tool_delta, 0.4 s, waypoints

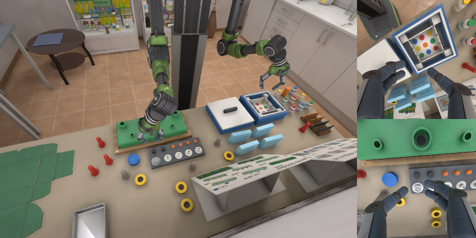R -100 676 417, 0 100 0, 95 0 31, 33, tips 0 -26 145, 12 24 146, -12 24 146. L 531 597 733, 0 100 0, 96 0 -28, 44, tips 0 31 145, 12 -30 147, -12 -30 147. Base. Camera 814, 3 78 63, 100 -4 0

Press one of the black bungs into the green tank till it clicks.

R498501595500500500501t500500500i500500500m500500500 L501500500500500500501t500500500i500500500m500500500 B500500500
